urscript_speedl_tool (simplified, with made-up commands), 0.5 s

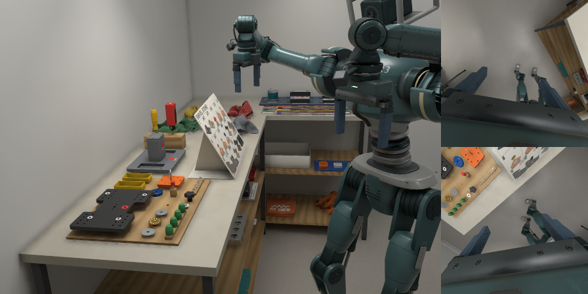R 83 285 1505, -1 100 1, 59 0 81, 110. L 286 281 874, 0 100 0, -48 0 88, 110. Base. Camera 673, -1 32 95, 100 4 0

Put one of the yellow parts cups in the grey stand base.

right: speedl(in_tool([0.000, 0.000, 0.000, 0.00, 0.00, 0.00]), a=5)
right: rq_move(0)
left: speedl(in_tool([0.000, 0.000, 0.000, 0.00, 0.00, 0.00]), a=5)
left: rq_move(0)
set_base([0.015, -0.151, 0.329])
